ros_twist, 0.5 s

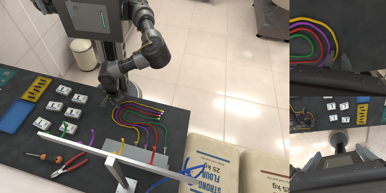R 314 -43 466, 0 0 -100, 0 -100 0, 110. L 467 186 12, -1 0 -100, -52 -86 0, 23. Base. Camera 953 410 879, -55 -6 -83, -14 99 2

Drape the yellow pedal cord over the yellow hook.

right_twist: {linear: {x: 0.000, y: 0.000, z: 0.000}, angular: {x: 0.00, y: 0.00, z: 0.00}}
right_gripper: {position: 0.110}
left_twist: {linear: {x: 0.000, y: 0.000, z: 0.000}, angular: {x: 0.00, y: 0.00, z: 0.00}}
left_gripper: {position: 0.000}
cmd_vel: {linear: {x: 0.000, y: 0.000}, angular: {z: 0.000}}
